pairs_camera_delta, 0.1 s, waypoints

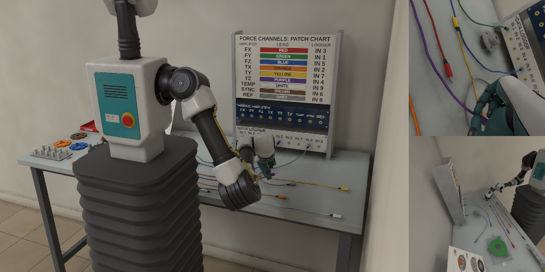R 252 166 1464, 36 86 36, -14 -34 93, 0, tips 18 36 106, 19 52 108, 7 45 65, -10 42 58, -22 42 52. Base. Camera 736, -5 -93 -36

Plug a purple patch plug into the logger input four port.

position x=+2 y=-15 z=+16 rotation rx=-0.7 ry=-8.7 rz=-5.0 thumb thumb_x=+1 thumb_y=+4 thumb_z=-2 index index_x=+1 index_y=-4 index_z=-2 middle middle_x=+0 middle_y=+0 middle_z=+0 ring ring_x=+0 ring_y=+0 ring_z=+0 little little_x=+0 little_y=+0 little_z=+0 | base forward=+0 left=+0 turn_left=+0.0
